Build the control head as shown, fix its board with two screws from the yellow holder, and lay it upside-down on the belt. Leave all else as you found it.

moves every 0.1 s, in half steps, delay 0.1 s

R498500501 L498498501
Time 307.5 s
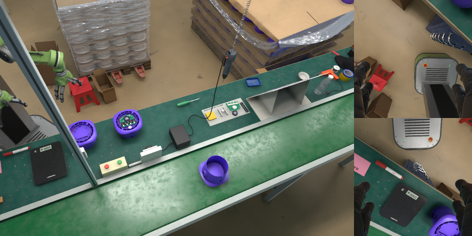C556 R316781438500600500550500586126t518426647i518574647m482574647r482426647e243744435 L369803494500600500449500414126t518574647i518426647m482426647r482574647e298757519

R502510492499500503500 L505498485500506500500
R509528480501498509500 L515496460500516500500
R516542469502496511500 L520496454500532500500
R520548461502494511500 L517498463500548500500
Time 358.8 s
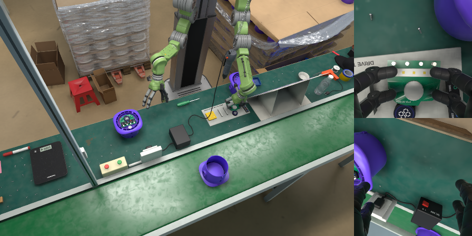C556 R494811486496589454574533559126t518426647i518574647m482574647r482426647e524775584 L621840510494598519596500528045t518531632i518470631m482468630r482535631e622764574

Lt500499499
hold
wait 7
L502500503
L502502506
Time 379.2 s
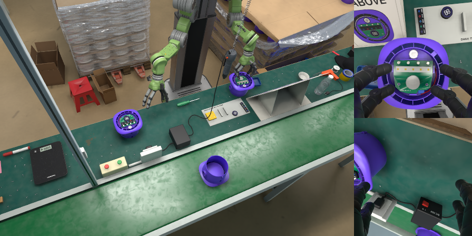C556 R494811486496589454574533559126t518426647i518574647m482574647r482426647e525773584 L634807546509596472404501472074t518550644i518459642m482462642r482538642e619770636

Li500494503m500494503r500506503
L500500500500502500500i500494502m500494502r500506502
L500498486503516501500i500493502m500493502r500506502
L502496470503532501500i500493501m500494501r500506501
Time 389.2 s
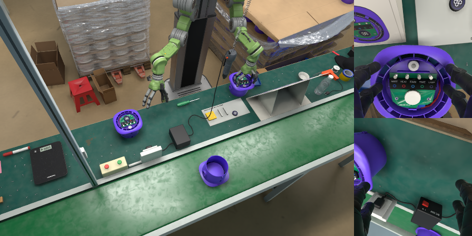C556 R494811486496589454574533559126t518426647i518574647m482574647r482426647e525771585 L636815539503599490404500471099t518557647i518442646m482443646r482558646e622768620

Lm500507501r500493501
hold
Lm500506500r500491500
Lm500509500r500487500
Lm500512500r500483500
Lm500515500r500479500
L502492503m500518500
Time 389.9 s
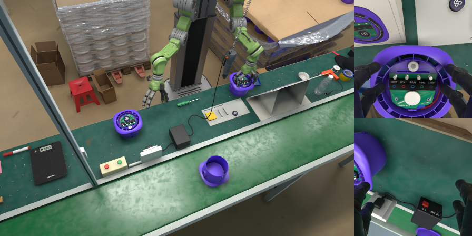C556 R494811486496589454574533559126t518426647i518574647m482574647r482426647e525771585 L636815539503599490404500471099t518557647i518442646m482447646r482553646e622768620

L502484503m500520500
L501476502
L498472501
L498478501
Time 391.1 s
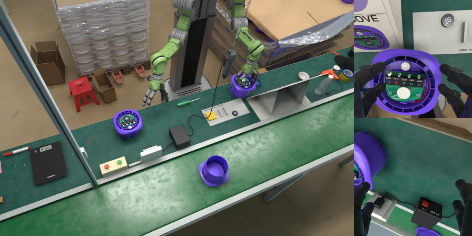C556 R494811487496589454574533559126t518426647i518574647m482574647r482426647e525771585 L635807530506599487407501465078t518546646i518452646m482447647r482551647e622764612

L480510409490478495500t500496495i500512486
L478520410488478493500t500495493i500504493
L479530411487478494500t500495493i500502495
L481542418488480496500t500496495
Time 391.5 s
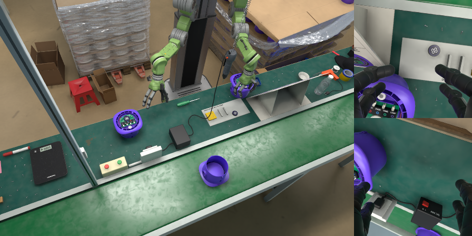C556 R494811486496589454574533559126t518426647i518574647m482574647r482426647e525771585 L629810507513598482415502448056t518538640i518466634m482447647r482553647e620762593

L483552425488482496500t500498497
L488562444491486496500t500499498
L492570465492490498500i500500499
L498568485t500496501i500506498m500510500r500490500
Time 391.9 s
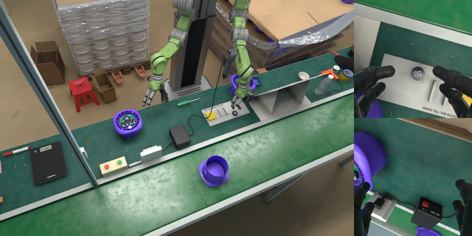C556 R494811486496589454574533559126t518426647i518574647m482574647r482426647e525771585 L626820493517596479422501438052t518535636i518467632m482447647r482553647e618761584

L500562500t500487502i500520493m500533497r500467497
L502552503t500502502i500499500m500503500r500497500
L500542504t500504498m500500498r500500497
L500522504m500496492r500504491
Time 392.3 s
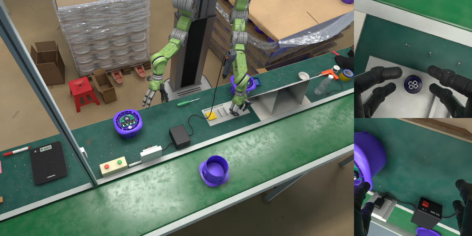C556 R494811486496589454574533559126t518426647i518574647m482574647r482426647e525771585 L626833491518596478423500436033t518527637i518479628m482467646r482533646e618765582

L499506503t500502497m500508485r500493485
L501498502t500499497m500507489r500497493
Lm500503493r500497493
Lm500501497
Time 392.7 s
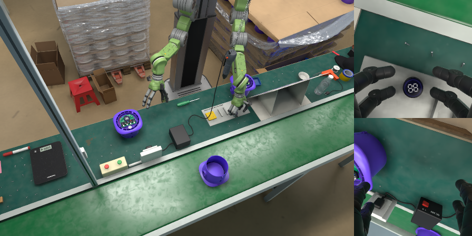C556 R494811486496589454574533559126t518426647i518574647m482574647r482426647e525771585 L626836491518596477423500437050t518533633i518468631m482467634r482535635e618766582

Lt500494500i500510497m500510497r500489496
L501506502t500502503i500500501m500500499r500499499
L501518502t500499500i500501500m500501499r500498499
L501522502501500497500t500502498i500495501m500495500r500504500
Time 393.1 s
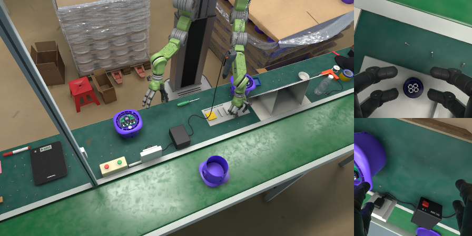C556 R494811486496589454574533559126t518426647i518574647m482574647r482426647e525771585 L626837491518596477423499437042t518531633i518472630m482472631r482529632e618766582

L500520500
L498512501m500498500
hold
hold
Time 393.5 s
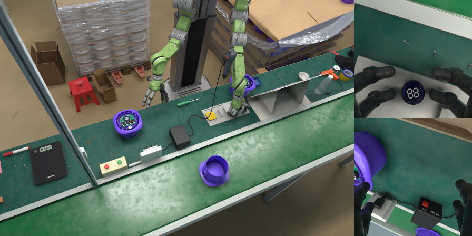C556 R494811486496589454574533559126t518426647i518574647m482574647r482426647e525771585 L626841491519596478423501437049t518532631i518468631m482468631r482532631e617767581

Lt500497499i500503499m500503499r500498499
Lt500492499i500509499m500508499r500492499
Lt500489500i500512500m500512500r500488500
L501500502t500494500i500511500m500511500r500489500
Lt500497500i500505500m500505500r500495500
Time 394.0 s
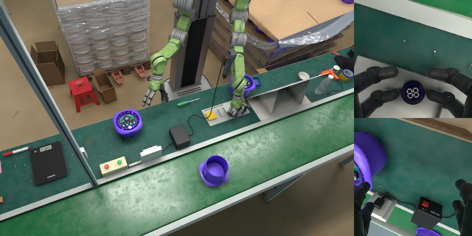C556 R494811486496589454574533559126t518426647i518574647m482574647r482426647e525771585 L626841491519596478423501437032t518524631i518476630m482476631r482524631e617767581

Lt500499500i500503500m500500499r500500499
Lm500500499
Lt500498500
Lt500500499i500502499m500503499r500497499
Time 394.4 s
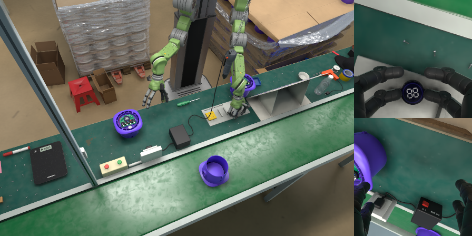C556 R494811486496589454574533559126t518426647i518574647m482574647r482426647e525771585 L626841491519596478423501437025t518522631i518480630m482476630r482524631e617767581

Lt500498499i500505498m500506498r500493498
Lt500498499i500506498m500507498
Lr500493498
Li500502499r500494498
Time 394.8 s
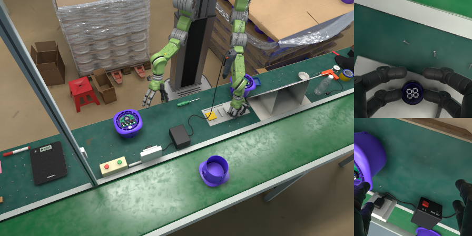C556 R494811486496589454574533559126t518426647i518574647m482574647r482426647e525771585 L626841491519596478423501437019t518520630i518485629m482477630r482523630e617767581

hold
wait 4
L501470502
Re499498498 L502436503e501494509
Re499504498 L500412504m500507498r500493498
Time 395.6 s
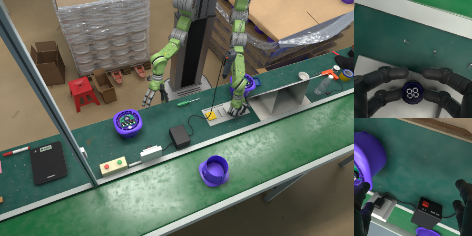C556 R494811486496589455574533559126t518426647i518574647m482574647r482426647e525771585 L626837491519596477423501437017t518519629i518486628m482477630r482523630e617766582

L501404513500504500500t500499499i500501499m500508497r500492497
L504406533500510500500i500502499r500491497
L511418557500516500500t500498499i500503499m500509496r500491496
L515436579500522500500i500503499m500510495r500490495
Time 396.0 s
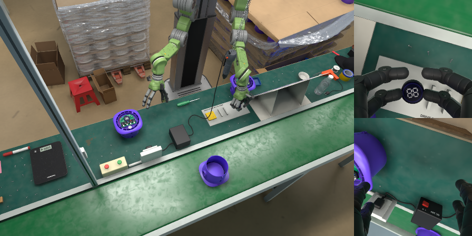C556 R494811486496589455574533559126t518426647i518574647m482574647r482426647e525771585 L626818496518595476419500441015t518518629i518487627m482477631r482523631e618764590

L513452591503528501500t500498499i500503499m500511495r500489495
Re499498498 L515464597503530501500e509518585
L516472599502528499500t500502503i500492504m500505500r500496500
L515482602502528499500i500491504r500495500
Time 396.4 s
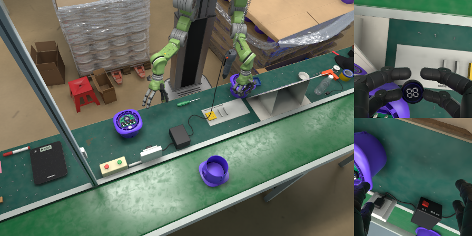C556 R494811486496589454574533559126t518426647i518574647m482574647r482426647e525771585 L629808515513595472409500458010t518516628i518490627m482477631r482523631e620768610

L516492604503530501500m500506500
L514500600503528501500m500507498r500494499
L513506591502526499500r500493498
L510520572502522499500m500507497
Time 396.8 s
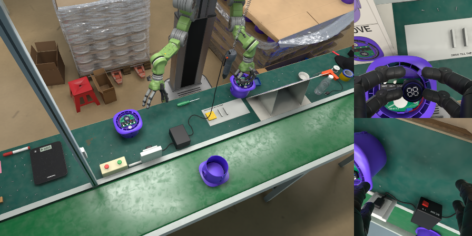C556 R494811486496589454574533559126t518426647i518574647m482574647r482426647e525771585 L632807536507595470402500478022t518519631i518481630m482478632r482523632e620770631

L507532552503516501500m500508497r500492497
L505538530m500509496r500491496
L502536511r500490496
L501522502500500500500m500510495
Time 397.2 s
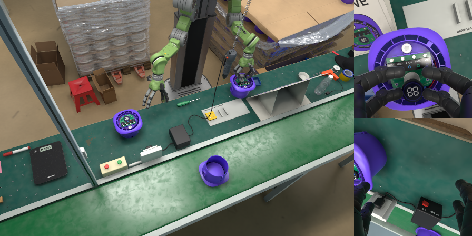C556 R494811487496589454574533559126t518426647i518574647m482574647r482426647e525771585 L634814545504595470401500488022t518519631i518481630m482478632r482523632e619772638

Lr500489495
Lm500511494
L499498503r500488494
Lm500512494r500487493
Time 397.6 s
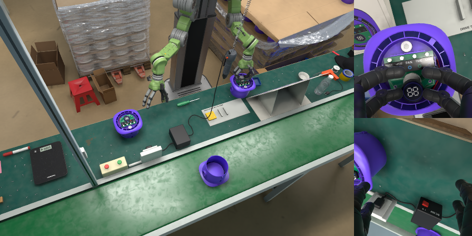C556 R494811486496589454574533559126t518426647i518574647m482574647r482426647e525771585 L634816545504595470401500488022t518519631i518481630m482478632r482523632e619772638

L501500494503500501500
L504498488506500501500m500513493r500486492
L506496487507502503500m500514493
L504498491r500485492
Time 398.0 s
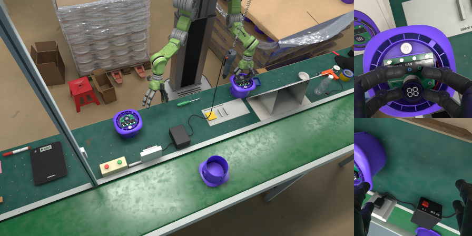C556 R494811486496589454574533559126t518426647i518574647m482574647r482426647e525771585 L634815544503596473401500488022t518519631i518481630m482477632r482522632e620772634

L502498496501500502500m500515492
L500498500m500516492r500484492
hold
Lm500517491r500483491
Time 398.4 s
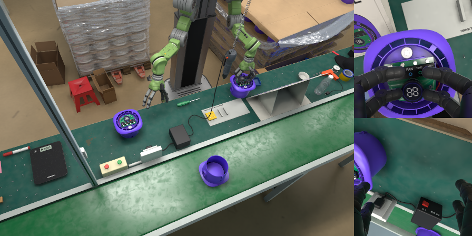C556 R494811486496589454574533559126t518426647i518574647m482574647r482426647e525771585 L635815542502597474401499488022t518519631i518481630m482477632r482522632e620771633

hold
L500502500502500499500m500518490r500482490
L499504498504500500500
L500506500m500519489r500481489
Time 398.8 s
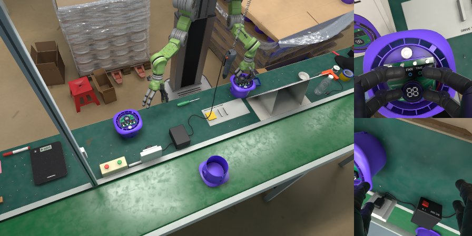C556 R494811486496589454574533559126t518426647i518574647m482574647r482426647e525771585 L634816542503597475401500488022t518519631i518481630m482477632r482522632e620771632

L499508503m500520489
L499506503r500480489
L499506503m500521488
L500506500r500479488
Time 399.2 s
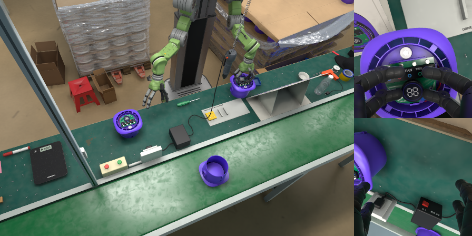C556 R494811486496589454574533559126t518426647i518574647m482574647r482426647e525771585 L634817542502597476401500488022t518519631i518481630m482477632r482522632e620772632

L500506500m500522488
L501508502m500522487r500478487
L501512502m500523487
L501514502r500477487
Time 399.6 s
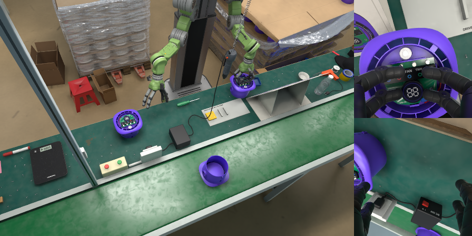C556 R494811487496589454574533559126t518426647i518574647m482574647r482426647e525771585 L634818542502597476401500488022t518519631i518481630m482477631r482523631e620772631

L501516502m500524487r500476487
L500518500
L500520500m500525487r500475487
L501522502
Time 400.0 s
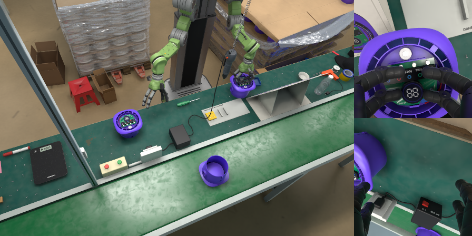C556 R494811487496589454574533559126t518426647i518574647m482574647r482426647e525771585 L634818542503597476401500488022t518519631i518481630m482477630r482523630e620772631

L500524500500500500500m500526487r500474487
Lm500527487
L501522502m500528487r500473487
L501516502
L501508502m500529486r500472486
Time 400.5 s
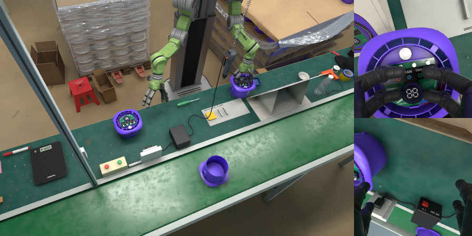C556 R494811487496589454574533559126t518426647i518574647m482574647r482426647e525771585 L634819542503597476401500488022t518519631i518481630m482477630r482523630e620772631

L499502503r500472486
L500496504m500530485r500471485
Lr500471485
Lm500529484
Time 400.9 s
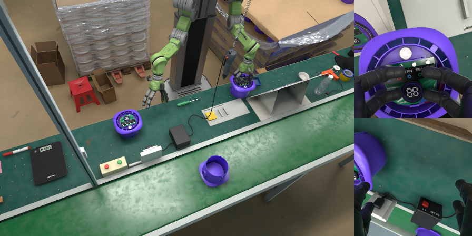C556 R494811486496589454574533559126t518426647i518574647m482574647r482426647e525771585 L634818542503597477401500488022t518519631i518481630m482477632r482522632e620772631

Lm500529483r500471483
Lm500529482
L501500502r500471482
L501500502500502500500m500529481r500471481
hold
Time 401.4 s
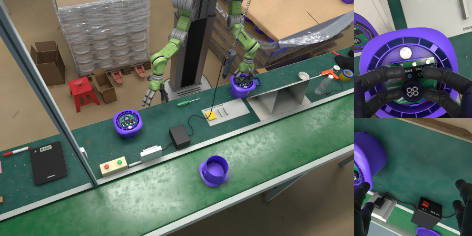C556 R494811486496589454574533559126t518426647i518574647m482574647r482426647e525771585 L634818542503597476401500488022t518519631i518481630m482477633r482522633e620772632

L501498502500502500500m500529480r500471480
hold
Lm500530479r500471479
hold
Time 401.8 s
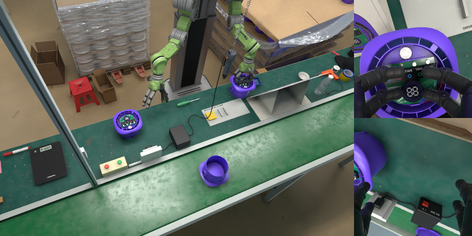C556 R494811486496589454574533559126t518426647i518574647m482574647r482426647e525771585 L634818542502597477401500490022t518519631i518481630m482477633r482522633e620772631

Lt500503499i500496500m500527480r500473480
Lt500509499i500491500m500521482r500479482
Lt500513501i500487501m500516485r500484485
Lt500510501m500515487r500486487
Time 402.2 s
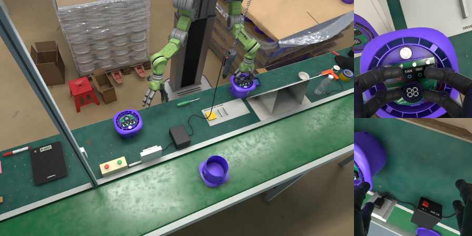C556 R494811486496589454574533559126t518426647i518574647m482574647r482426647e525771585 L634818542502597476401500490032t518525630i518476631m482477631r482523631e620772631

Lm500513489r500487489
Lm500512492r500489492
Lm500510494r500490494
Lm500509495r500491495
